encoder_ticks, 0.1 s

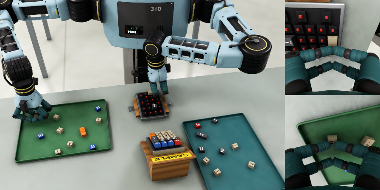R joints 84 91 -94 121 82 -78 -58, 384 -385 11, 7 -1 -100, 1 100 0, 6, tips 19 -11 109, 19 11 109, -19 6 107, -19 -6 106. L joints 86 25 -96 135 -96 91 -58, 247 50 25, -2 9 -100, -98 -19 0, 0, tips 19 6 108, 19 -6 108, -19 -6 110, -19 6 110. Torso joints 657. Base. Camera 1044 -3 781, -72 -1 -70, -1 100 0
3000,3082,980,3424,2985,1162,1384,6,19,-11,109,19,11,109,-19,6,107,-19,-6,106,3026,2333,955,3588,960,3087,1385,0,19,6,108,19,-6,108,-19,-6,110,-19,6,110,657,0,0,2048

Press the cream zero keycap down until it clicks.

3014,3070,1000,3453,3001,1130,1369,0,19,-6,106,19,3,104,-19,3,105,-19,-3,104,3018,2331,941,3582,945,3081,1382,0,19,0,103,19,4,100,-19,6,99,-19,-6,99,657,0,0,2048
